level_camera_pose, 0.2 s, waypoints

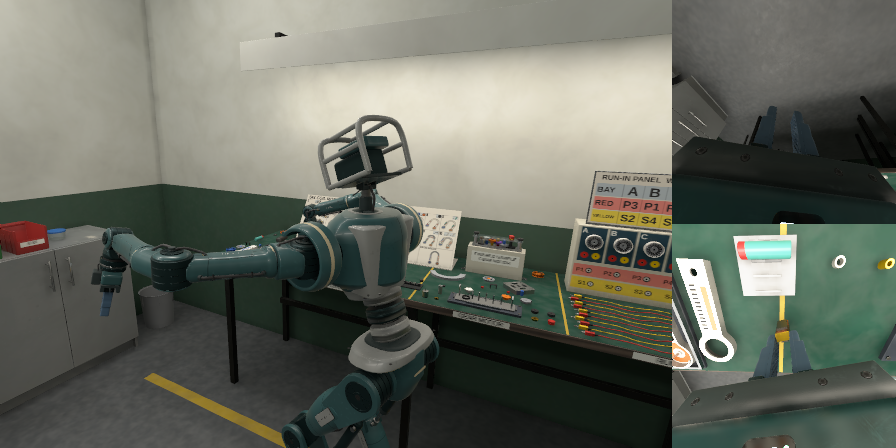R -114 546 1653, -1 100 0, 97 1 -23, 17. L -642 482 932, -24 96 -11, 51 3 -86, 22. Base. Camera 611, 0 23 97, 100 -2 0
R471637663499600500597501477017 L340621483476596489551503414022 B500500500

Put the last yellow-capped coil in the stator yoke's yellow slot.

R472618663499600500597501477008 L340621483477597488552502415022
